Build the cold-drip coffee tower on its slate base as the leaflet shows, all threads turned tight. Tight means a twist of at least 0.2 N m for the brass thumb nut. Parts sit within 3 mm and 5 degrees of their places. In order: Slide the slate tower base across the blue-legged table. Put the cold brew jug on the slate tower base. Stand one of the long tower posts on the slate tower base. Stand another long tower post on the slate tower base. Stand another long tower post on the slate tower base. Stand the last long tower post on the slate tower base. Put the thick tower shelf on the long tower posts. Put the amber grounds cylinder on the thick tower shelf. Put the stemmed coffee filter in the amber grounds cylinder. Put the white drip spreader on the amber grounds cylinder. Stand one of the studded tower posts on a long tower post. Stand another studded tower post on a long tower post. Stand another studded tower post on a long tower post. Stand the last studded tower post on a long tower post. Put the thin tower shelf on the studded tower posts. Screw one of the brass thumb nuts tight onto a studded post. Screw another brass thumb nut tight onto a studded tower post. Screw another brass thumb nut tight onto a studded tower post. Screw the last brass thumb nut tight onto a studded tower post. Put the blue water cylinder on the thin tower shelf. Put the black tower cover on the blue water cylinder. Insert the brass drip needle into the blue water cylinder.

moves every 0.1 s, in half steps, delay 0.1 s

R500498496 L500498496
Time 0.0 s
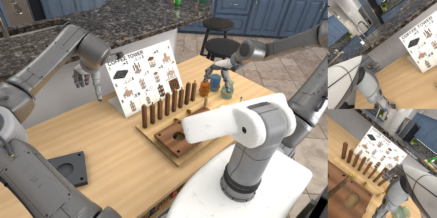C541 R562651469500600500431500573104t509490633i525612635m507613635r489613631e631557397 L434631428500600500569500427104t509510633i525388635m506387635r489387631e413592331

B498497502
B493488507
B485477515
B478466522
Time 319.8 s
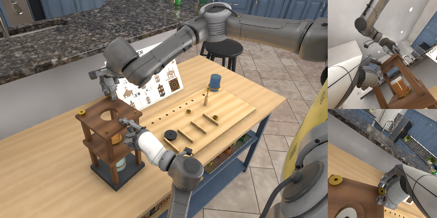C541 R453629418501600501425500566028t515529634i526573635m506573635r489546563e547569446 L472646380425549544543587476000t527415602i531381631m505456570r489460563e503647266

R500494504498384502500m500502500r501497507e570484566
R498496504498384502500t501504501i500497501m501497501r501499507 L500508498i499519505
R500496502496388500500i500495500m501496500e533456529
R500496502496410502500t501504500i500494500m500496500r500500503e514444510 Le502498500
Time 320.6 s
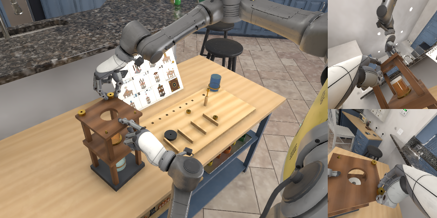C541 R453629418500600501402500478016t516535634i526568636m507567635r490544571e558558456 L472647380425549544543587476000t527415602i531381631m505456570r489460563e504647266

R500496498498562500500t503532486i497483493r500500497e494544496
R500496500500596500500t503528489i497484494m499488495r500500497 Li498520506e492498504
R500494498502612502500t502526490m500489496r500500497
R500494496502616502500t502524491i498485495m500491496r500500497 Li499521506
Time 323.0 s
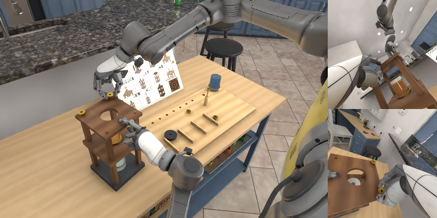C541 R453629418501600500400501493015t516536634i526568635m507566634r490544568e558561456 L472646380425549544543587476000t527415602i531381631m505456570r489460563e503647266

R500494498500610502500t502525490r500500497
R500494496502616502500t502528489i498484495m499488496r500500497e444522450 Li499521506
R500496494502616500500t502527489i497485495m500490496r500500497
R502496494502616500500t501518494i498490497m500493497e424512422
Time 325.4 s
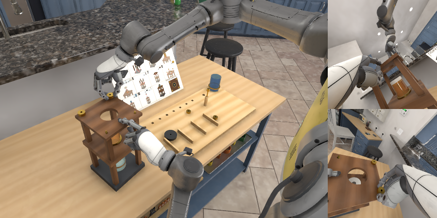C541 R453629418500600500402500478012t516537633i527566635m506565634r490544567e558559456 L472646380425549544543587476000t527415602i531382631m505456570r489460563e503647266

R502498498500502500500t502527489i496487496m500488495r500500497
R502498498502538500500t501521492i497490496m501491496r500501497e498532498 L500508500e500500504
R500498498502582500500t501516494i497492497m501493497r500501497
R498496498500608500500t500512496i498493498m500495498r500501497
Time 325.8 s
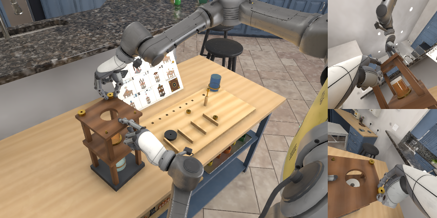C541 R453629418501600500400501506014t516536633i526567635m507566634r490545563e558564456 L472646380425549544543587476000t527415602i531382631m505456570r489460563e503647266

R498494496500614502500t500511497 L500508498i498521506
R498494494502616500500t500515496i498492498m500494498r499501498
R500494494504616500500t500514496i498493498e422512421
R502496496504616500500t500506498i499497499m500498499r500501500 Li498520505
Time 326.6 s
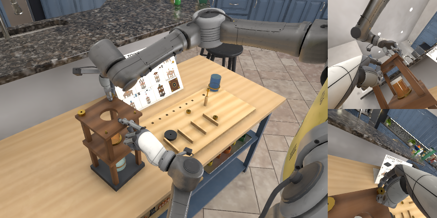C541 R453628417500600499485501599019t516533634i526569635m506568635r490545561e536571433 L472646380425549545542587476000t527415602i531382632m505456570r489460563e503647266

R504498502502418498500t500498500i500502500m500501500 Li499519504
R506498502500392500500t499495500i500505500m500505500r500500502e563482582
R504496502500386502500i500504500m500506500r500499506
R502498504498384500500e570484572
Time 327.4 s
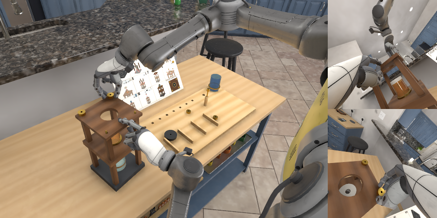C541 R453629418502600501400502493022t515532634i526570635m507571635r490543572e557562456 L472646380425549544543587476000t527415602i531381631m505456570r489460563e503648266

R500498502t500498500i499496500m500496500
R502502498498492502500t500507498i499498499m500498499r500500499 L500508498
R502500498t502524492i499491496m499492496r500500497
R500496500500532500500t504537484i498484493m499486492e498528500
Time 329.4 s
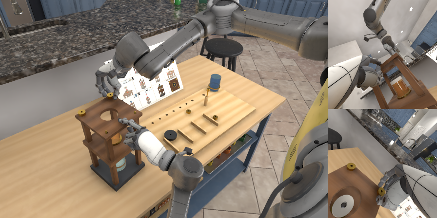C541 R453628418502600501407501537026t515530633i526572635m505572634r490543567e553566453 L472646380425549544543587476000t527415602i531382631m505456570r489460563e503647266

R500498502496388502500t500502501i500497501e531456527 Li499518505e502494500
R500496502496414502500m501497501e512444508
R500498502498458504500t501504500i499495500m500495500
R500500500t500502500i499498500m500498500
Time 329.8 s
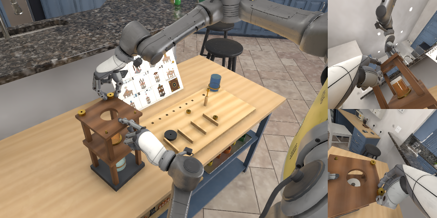C541 R453628418500600501402500478021t515532634i526569636m507569635r490543571e557557456 L472646380425549544543587476000t527415602i531381631m505456570r489460563e503647266

R502500500t501511497i499494498m500496498r500500499
R502498500498524498500t502524492i498488496m499490495r500500497e498524500 Li498519505
R500498500498566498500t504533486i498483494m499485493
R500496498500600500500t503532485i497483493r500500497
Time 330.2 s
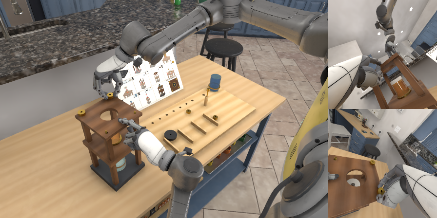C541 R453628418501600499400501499014t516536633i526566635m506566634r490543569e557561456 L472646380425549544543587476000t527415602i531381631m505456570r489460563e503647266

R500496496502612502500t503532486i497482493m500486494r500500497 L500510498
R500496496502616502500t503530488i497483494m500487495r500500497
R502496496502616500500t502527489i497484494m500488495r500500497
R502498496502616498500t501516494i498491497m500493497r500500499e423512417
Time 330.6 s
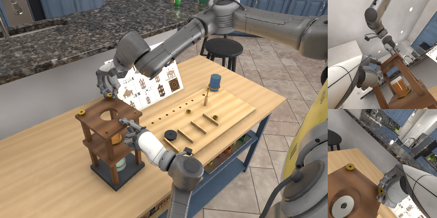C541 R453628418500600498431501573013t516536634i526566635m507566634r490543565e548567447 L472646380425549544542587476000t527415602i531381631m505456570r489460563e503647266

R502498494504616498500t500502500i500499500m500499500r500500502
R502498494504596498500t500500499i500501500m500501500
R500500496504550498500
R500502500502494498500t500500499i499501499m500500499
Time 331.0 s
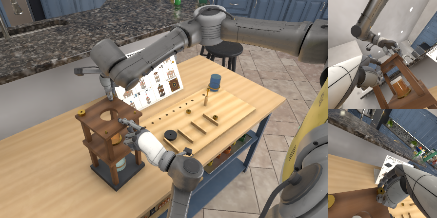C541 R453628417499600499488501599018t516534633i526568636m507568635r490543567e536570433 L472646380425549544542587476000t527415602i531381631m505456570r489460563e503648266

R504500502502438500500m500500499e531488545 Li498520505
R506498502500402500500t499496501i500504500m500504500
R506496502500386500500t499494500i500506500m500506500r500500502e567478582
R502496502498384500500t499494501i500504501m500506501r500500503
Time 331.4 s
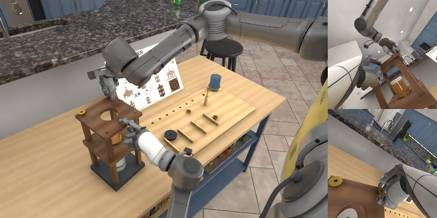C541 R453629417501600501434500575025t515530634i526572635m507572634r490543568e546567445 L472646380425549544542587476000t527415602i531381631m505456570r489460563e503647266

R500496502498384500500m500503501r500500503 Li498520505
R498496504498388502500t500503501i500497500m500498501r500500503e556484550
R498496504496392502500t501505500i500494499m500496500
R500496502496406502500t501506500i500494500m500495500e518456513
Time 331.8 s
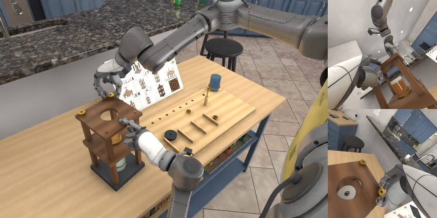C541 R453629418502600501400501503025t515530634i526571635m506572635r490543571e557563455 L472646380425549544542587476000t527415602i531381631m505456570r489460563e503648266

R500496502496444504500t501505500i500495500m500495500
R500498500m500495500
R502502500t501509497i499496498m500497498r500500499
Rt502523491i498490496m500492495r500500497 Li498521505
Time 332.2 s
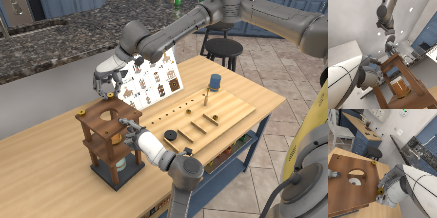C541 R453628418500600500402500478017t516533634i526567635m506567635r490543572e558559456 L472646380425549544542587476000t527415602i531381631m505456570r489460563e503648266

Rt503530487i498486495m500488494
Rt503529488i498485495r500500497
Rt502527489r500500497
Rt501521492i497488496m499491496r500500497
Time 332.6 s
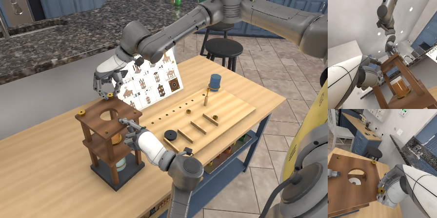C541 R453629418500600499402500478014t516536633i526566635m507566634r490543567e558559456 L472646380425549544542587476000t527415602i531381631m505456570r489460563e503648266

R502500498502510498500t501518493i498490496m499493497r500500497
R500498498502550498500t501516494i498491497m499494498r500500497e494540496 Le500498502
R498496498500592500500t501515495i498492497m500495498r500501497
R498496498500612502500t501517494r500501497
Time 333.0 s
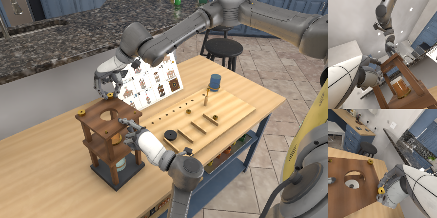C541 R453629418501600499401501512015t516535633i526566635m506566634r490544564e557565456 L472646380425549544542587476000t527415602i531381631m505456570r489460563e503647266

R500496498502616502500t501521492i498489496m500493497 L500508498
R500496496502616500500t502525490i498487495m500491496r499501498e430512434
R502496496502616498500t501519493i498490497m500493497
R502496496504616498500t500505498i499497499m500498499r500500501
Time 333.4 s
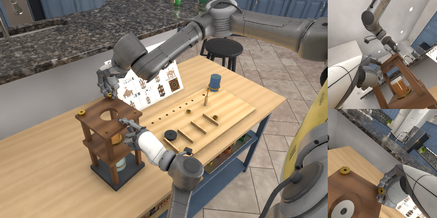C541 R453629418500600498443501582014t516536633i526566635m507566634r489545561e545569444 L472646380425549544542587476000t527415602i531382631m505456570r489460563e503647266

R502498494504604498500t500499500i500501500m500501500e431518408
R502500496504564498500i500501500
R502500498502514498500t500499500i500501500m500501500
R502498500502454500500i500501500m500501500
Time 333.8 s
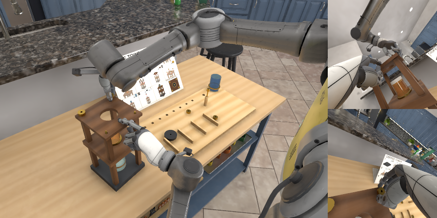C541 R453629417500600500486500599019t516534633i526569635m507568634r489545562e537571433 L472646380425549544542587476000t527415602i531381631m505456570r489460563e503647266

R504498502500408500500t500497500i500503500m500503500e552484572
R506498504500388500500i500503500m500503500
R504496504498384500500m500502500e571480580
R500496502498384500500t500498500r500499503
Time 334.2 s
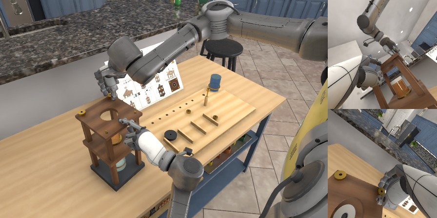C541 R453629418501600501423500564024t515531633i526572635m506572634r489545562e549567448 L472646380425549544542587476000t527415602i531381631m505456570r489460563e503647266

R500496502498384502500t500500501i500499500m500500501r500499509
R500496502498386502500t500502501i500496500m500497501e543470539
R500496502496396502500t500503501e519442517 Le500502502
R498496502496436502500t501504500i500496500m500495500
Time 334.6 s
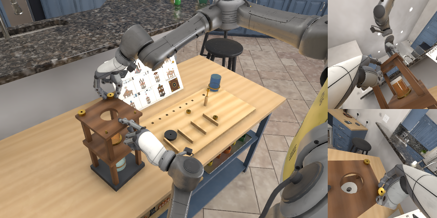C541 R453629418501600501401501489021t515532634i526569635m506570635r489544571e557560456 L472646380425549544542587476000t527415602i531381631m505456570r489460563e503648266

R500498500498476502500t500505499i499499500m500498499e502480500
R502502498498496502500t502518494i498493498m500493497r500500498
R500498498498506500500t503531488i498486495m500488494r500500497
R500498500498544500500t504533486i498483494m499486494r500500497e496544500
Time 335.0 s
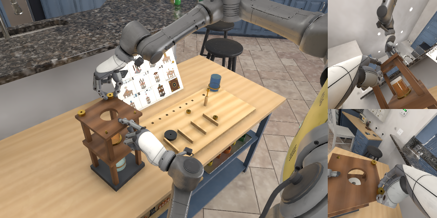C541 R453629418500600500402500480015t516536634i525568635m507566634r489544569e558558456 L472646380425549544543587476000t527415602i531381631m505456570r489460563e503647266

R498496500500586500500t503532486i497482494m499486494r500500497
R500496498502608502500t503530487i497483494r500500497
R500496496502614502500t502527489i497485495m500489495r500500497e447524454
R502496494502616500500t502523491i498488496m500491496r500500497
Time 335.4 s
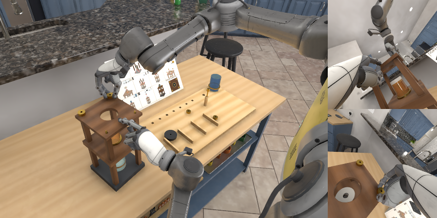C541 R453629418500600499412501548013t516536634i526566635m506565634r489544566e553567452 L472646380425549544543587476000t527415602i531381631m505456570r489460563e503647266

R502498496502616500500t501517494i498492497m500494497e424512424 Li499520505
R502498496502616498500t500507498i499497499m500497499r500500501
R502498496504610498500t500500499i500499500m500499500
R500500496504574498500t500499500i501500500m500500499
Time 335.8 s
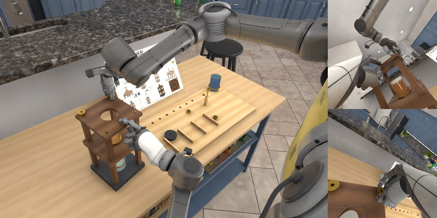C541 R453629418499600499475501597016t516535634i526568635m506566634r489544565e539570436 L472646380425549544542587476000t527415602i531381631m505456570r489460563e503647266

R500500498502526498500i500501500m500501500e479498469
R502500500502464498500
R504498502502414500500t500499500i499502500m500502500
R506496504500390500500t499494500i500506500m500506500r500500502e567486584 Li497520505
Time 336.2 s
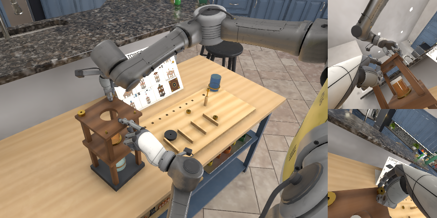C541 R453629417500600500459500591019t516534634i526569635m506568635r489544566e541569439 L472646380425549544542587476000t527415602i532381631m505456570r489460563e503647266

R504496504498386500500i500505500m501507500r500500504e571482580
R502496502498386500500i500503500m501505501r500500504
R500498502498384502500t500502500i499498500m501500501r500500504e562486558
R498496502498386502500t501505501i499495500m500496501
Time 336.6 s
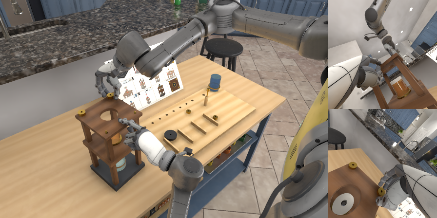C541 R453629418501600501405501531029t515529634i526574635m507574635r489544570e554565453 L472646380425549544542587476000t527415602i531381631m505456570r489460563e503647266

R500496502496390502500i500495500m500495500e525450521 Le500500502
R500498502496426502500t501504500i500495500m500495500e506450504
R500496502498470504500t500503499i500498499m500498499
Rt501514496i499494498m500495498r500500498
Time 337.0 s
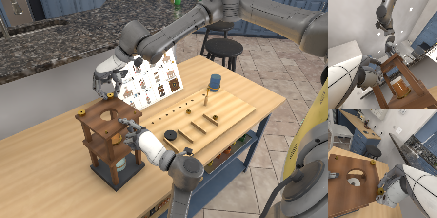C541 R453629418500600501402500478019t516533635i526568635m507569635r489544571e557557456 L472646380425549544542587476000t527415602i531381631m505456570r489460563e503647266

R500498500498502500500t502524491i498490496m500490495r500500497 Li499521505
R500498500498536500500t504533485i498484494m499486493r500500497e498534500
R500496498500578500500t503532486i497483494m499486494r500500497
R500494498500606500500t503532486i497483494m499486494r500500497
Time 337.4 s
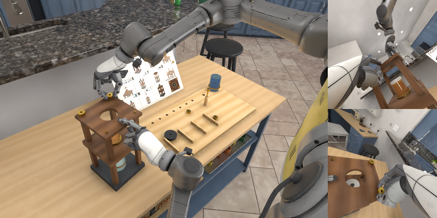C541 R453629418501600500400501504013t516537633i526567635m506566634r489544568e557562456 L472646380425549544543587476000t527415602i531381631m505456570r489460563e503648266

R500496496502614502500t503531486r500500497
R500496496502616500500t503529487i498484494m500488494r500500497
R502496496502616500500t502524491i498487496m500491496e428512428
R502496496504616500500t501511496i499494498m500496498r500501500
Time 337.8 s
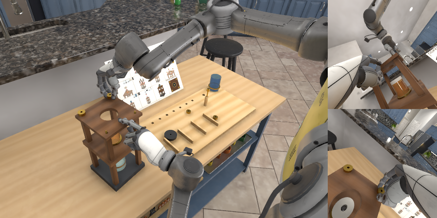C541 R453629418500600498436501577013t516537633i526567635m506566634r489544564e546567446 L472646380425549544543587476000t527415602i532381631m505456570r489460563e503647266

R502498496504614498500t500499500i499500500m500499500r500500502
R502500496502582498500i499501500m499500500
R500500498502536498500m500501500 L500508500
R502498502502476498500t500500499i500501500e504486510
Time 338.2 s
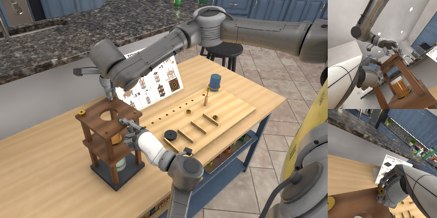C541 R453629417499600499488501599018t516534634i526569635m505568634r489544566e536570433 L472646380425549544542587476000t527415602i532382631m505456570r489460563e503647266

R504498502502422498500t500499500i500502500m500501500
R506496502502394500500t499494500i500505500m500505500r500500501 Li497520504
R504496504500386502500t499493500m501507500r500500503e571486582
R502498504498384500500t499495500r500500504
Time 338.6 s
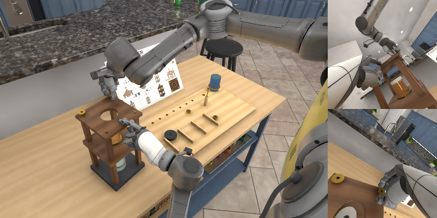C541 R453629417501600501429500571027t515529634i526573635m506573634r489544567e547566446 L472646380425549544542587476000t527415602i531382631m505456570r489460563e503647266

R500496502498384500500t500500501i500500501m501502501r500500504e564484560 Li498520505
R500496502498390502500t501504501i500496500m500496501
R500496502496398502500i500495500m500492501e531466525 Le500500500
R498498502496416502500t501505500i500494500m500495500
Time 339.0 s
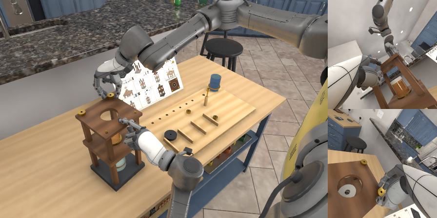C541 R453629418501600501400501499024t515531634i526571636m507571636r489544571e557561456 L472646380425549544542587476000t527415602i531381631m505456570r489460563e503647266

R498496502498454504500t501504500i500495500m500495500e500476500
R502500500498486502500t501509498i499496499m500497499r500500499
Rt502521493i498492497m500491496r500500497
R502502498t503527489i498488495m499489494
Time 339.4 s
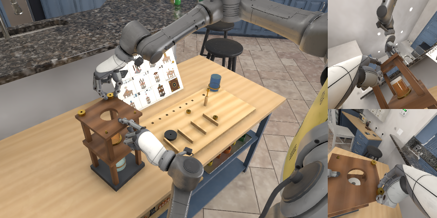C541 R453629418500600500402500478016t516535634i525567635m507566635r489544570e558558456 L472646380425549544543587476000t527415602i531381631m505456570r489460563e503647266

R502500498t502523491m499491495r500500497
Rt502521492m500491496r500500497
Rt501518494i498489497m500493498r500500497
Rt501518494i498490497r500500497
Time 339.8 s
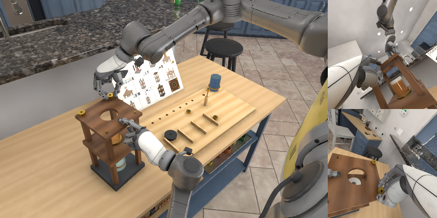C541 R453629418500600500402500478014t516536634i526567635m506566634r490544566e558558456 L472646380425549544543587476000t527415602i531382631m505456570r489460563e503647266

Rt501517495m500493498r500501497
Rt500515495i498491497m500494498r500501497 Li499520506
R500500498t500514496i499492498m500495498r500501497
Rt500513496i499493498m500496498
